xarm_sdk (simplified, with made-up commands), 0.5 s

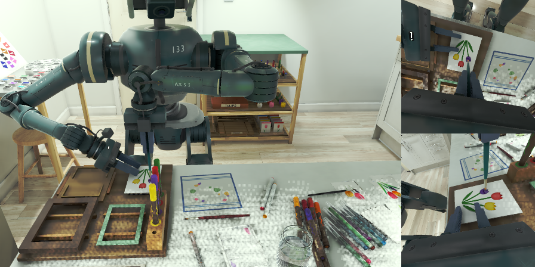R 274 -84 38, 0 83 -56, 100 0 0, 30. L 326 -29 143, 0 -1 -100, 0 100 -1, 7. Base. Camera 1084 92 601, -88 4 -48, 4 100 0
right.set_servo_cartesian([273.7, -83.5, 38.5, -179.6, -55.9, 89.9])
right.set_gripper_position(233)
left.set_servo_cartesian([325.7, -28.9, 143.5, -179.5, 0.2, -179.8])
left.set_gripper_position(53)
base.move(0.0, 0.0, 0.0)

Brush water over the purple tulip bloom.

right.set_servo_cartesian([273.3, -84.4, 34.3, -179.0, -55.2, 89.3])
left.set_servo_cartesian([325.2, -33.1, 142.4, -179.8, 0.1, -179.8])
left.set_gripper_position(4)
base.move(-0.1, 0.0, 0.0)
